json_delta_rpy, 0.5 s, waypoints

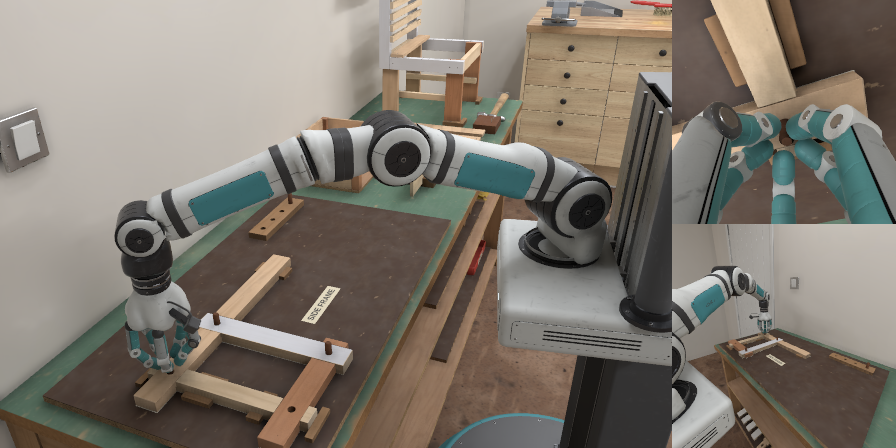R 710 332 66, 0 0 -100, 99 13 0, 18, tips 0 -18 146, 16 -5 145, 10 14 146, -10 13 145, -16 -5 145. Base. Camera 227 1034 743, 22 -85 -47, -97 -23 -3

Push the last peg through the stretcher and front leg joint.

{"arm": {"position": {"x": 0.7, "y": -41.9, "z": 56.4}, "rotation": {"roll": 5.1, "pitch": -9.5, "yaw": -3.7}, "grip": 0.22, "thumb": {"thumb_x": 0.0, "thumb_y": -7.6, "thumb_z": 0.5}, "index": {"index_x": 8.2, "index_y": -3.0, "index_z": 1.0}, "middle": {"middle_x": 5.1, "middle_y": 7.3, "middle_z": 0.3}, "ring": {"ring_x": -5.1, "ring_y": 7.2, "ring_z": 0.6}, "little": {"little_x": -8.2, "little_y": -2.3, "little_z": 1.1}}, "base": {"forward": -0.2, "left": -0.1, "turn_left": 0.0}}
